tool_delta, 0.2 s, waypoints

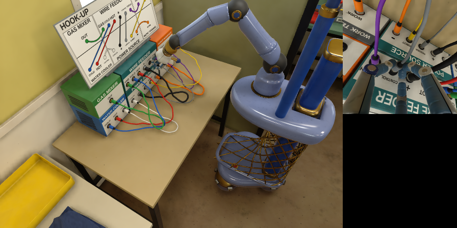R -127 905 1150, -49 81 33, -56 0 -83, 9, tips 0 -17 149, 6 9 146, -4 9 145. Base. Camera 1911, -3 76 64, 100 4 0

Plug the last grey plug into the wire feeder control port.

R496502503502504503531t500538474i466476465m531475466 B500500500
